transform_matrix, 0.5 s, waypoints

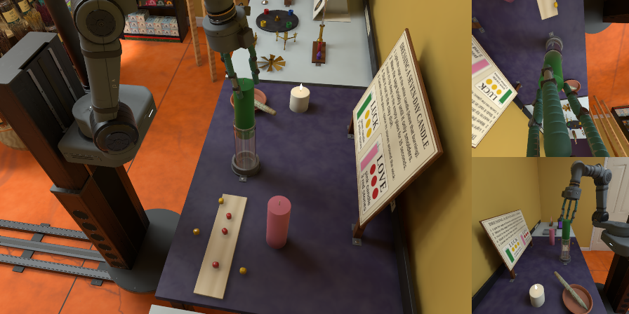R 472 75 346, 18 9 -98, -89 -42 -20, 57. Base. Camera 615 -659 914, -15 64 -76, 98 18 -5
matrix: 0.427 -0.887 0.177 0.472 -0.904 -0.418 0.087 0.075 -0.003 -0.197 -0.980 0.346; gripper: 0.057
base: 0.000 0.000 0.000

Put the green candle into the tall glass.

matrix: 0.428 -0.886 0.178 0.471 -0.904 -0.418 0.089 0.074 -0.004 -0.199 -0.980 0.263; gripper: 0.041
